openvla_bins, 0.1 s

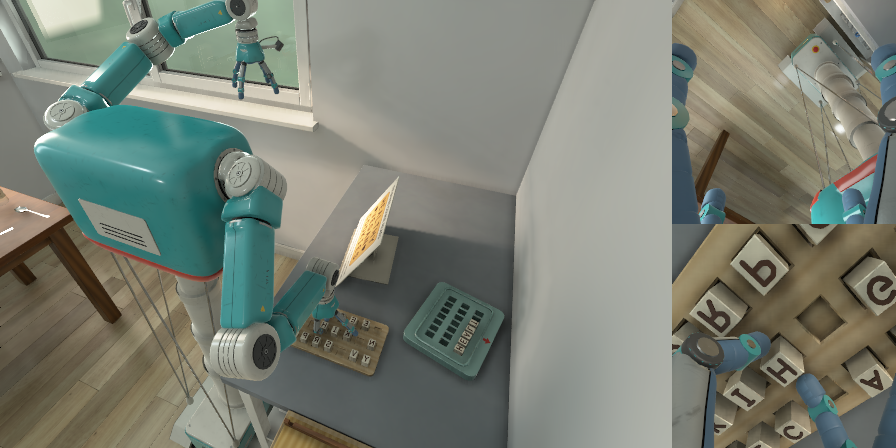R -35 285 997, -1 77 64, 38 -59 71, 29, tips 0 -21 123, 96 0 108, 0 21 123, -96 0 109. L -244 -412 1055, 1 76 65, 92 24 -30, 126, tips 0 73 123, 73 0 123, 0 -73 123, -73 0 123. Base. Camera 894, 0 -76 -65

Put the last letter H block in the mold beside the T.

128 128 128 128 128 128 53 128 130 128 128 128 128 128 126 128 128 128 128 128 128 128 128 128 128 255 128 128 128 128 128 128 128 128 128 128 128 128 128 128 128
